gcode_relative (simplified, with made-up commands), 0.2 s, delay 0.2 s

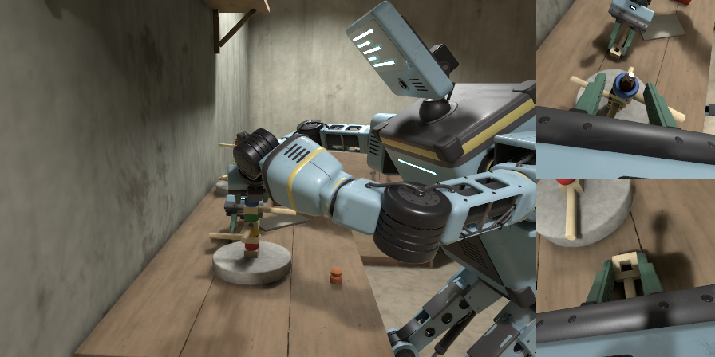R 591 -202 804, 24 74 -63, 95 -31 0, 32. L 580 -25 963, -5 -76 -65, -100 6 1, 53. Base. Camera 705 885 1225, -17 -96 -23, -98 18 0

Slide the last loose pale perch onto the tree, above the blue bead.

T1 G91 G1 X-0.3 Y16.1 Z33.9 A-0.2 B0.1 C0.4 S22.5
T2 G91 G1 X-18.8 Y23.2 Z-5.6 A6.8 B0.2 C12.3 S53.1
